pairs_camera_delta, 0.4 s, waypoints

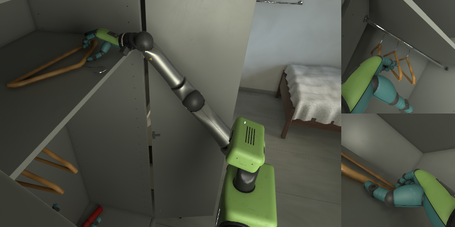R -310 -245 993, -73 43 53, -63 -72 -28, 35, tips 90 24 97, 21 75 125, 4 75 125, -12 76 122, -27 89 109. L -253 274 684, -8 -45 89, 90 36 26, 96, tips 15 12 123, 21 -106 124, 4 -106 125, -13 -107 122, -28 -104 102. Camera 2094, 1 -80 -60

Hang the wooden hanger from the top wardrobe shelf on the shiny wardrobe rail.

R: position x=+15 y=+19 z=+8 rotation rx=+2.3 ry=+0.9 rz=-0.2 grip=+16 thumb thumb_x=+13 thumb_y=-15 thumb_z=-12 index index_x=+0 index_y=-1 index_z=+0 middle middle_x=+0 middle_y=+0 middle_z=+0 ring ring_x=+0 ring_y=+0 ring_z=+0 little little_x=+0 little_y=+2 little_z=-1 | L: position x=-2 y=+1 z=+0 rotation rx=+0.0 ry=+0.0 rz=-0.1
